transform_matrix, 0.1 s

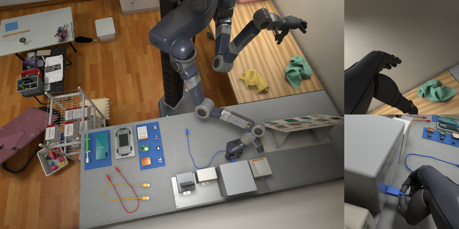R 559 -397 43, 29 -34 -89, -76 -65 0, 0, tips 15 39 104, 19 54 107, 7 43 66, -9 40 59, -21 40 53. L 470 200 427, 36 35 -87, -61 -61 -50, 96, tips 15 12 123, 21 -106 124, 4 -106 125, -13 -107 122, -28 -104 102. Base. Camera 412 -768 1157, -24 33 -91, 82 57 -1
right matrix: 0.582 -0.759 0.292 0.559 -0.680 -0.651 -0.338 -0.397 0.446 -0.002 -0.895 0.043; gripper: 0.000; thumb: 0.015 0.039 0.104; index: 0.019 0.054 0.107; middle: 0.007 0.043 0.066; ring: -0.009 0.040 0.059; little: -0.021 0.040 0.053
left matrix: 0.706 -0.611 0.358 0.470 -0.708 -0.614 0.348 0.200 0.007 -0.499 -0.866 0.427; gripper: 0.096; thumb: 0.015 0.012 0.123; index: 0.021 -0.106 0.124; middle: 0.004 -0.106 0.125; ring: -0.013 -0.107 0.122; little: -0.028 -0.104 0.102
base: 0.000 0.000 0.000

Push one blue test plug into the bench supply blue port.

right matrix: 0.584 -0.754 0.300 0.563 -0.675 -0.657 -0.337 -0.401 0.451 -0.005 -0.892 0.044; thumb: 0.019 0.049 0.099; index: 0.022 0.041 0.100; middle: 0.007 0.043 0.064; ring: -0.009 0.041 0.057; little: -0.021 0.041 0.052
left matrix: 0.706 -0.612 0.357 0.472 -0.709 -0.613 0.349 0.199 0.005 -0.500 -0.866 0.426
